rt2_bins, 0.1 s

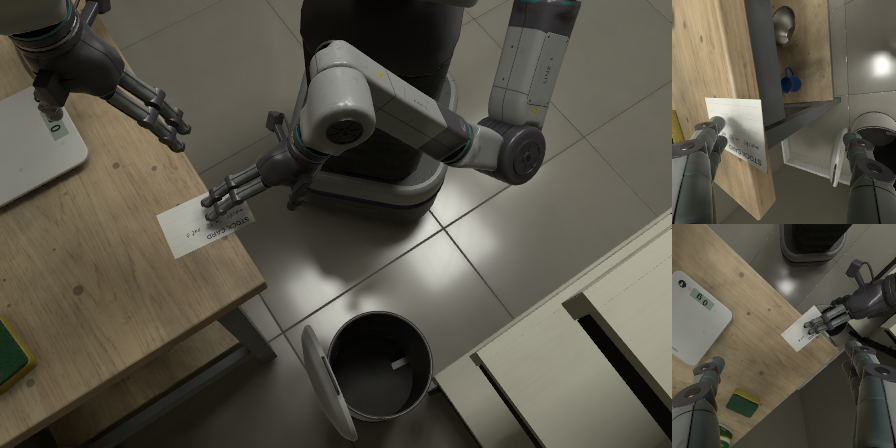R 611 -241 1118, 0 0 -100, 0 100 0, 126, tips 0 -75 146, 12 74 147, -12 74 147. L 589 -119 882, 31 -51 -80, -43 68 -60, 126, tips 0 75 146, 12 -72 148, -12 -72 148. Camera 879 70 1654, -35 -7 -94, -20 98 0

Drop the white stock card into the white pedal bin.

0 128 128 128 128 128 128 0 128 128 128 128 128 128 128 128 128 128 128 128 128 128 128 0 128 125 128 128 130 128 128 130 128
